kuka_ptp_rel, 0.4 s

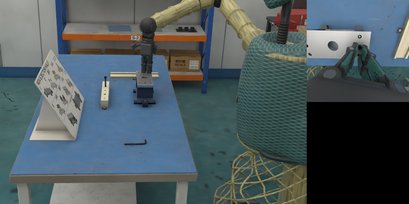R joints 134 55 47 115 -71 -76 -129, 659 -309 133, 0 0 -100, -5 -100 0, 12. Torso joints 518. Base. Camera 320 1801 922, 13 -90 -42, -99 -16 3

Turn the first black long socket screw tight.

PTP_REL {A1 2.28, A2 -3.18, A3 -3.79, A4 -0.74, A5 2.45, A6 2.81, A7 43.03}
GRIP(0.0)
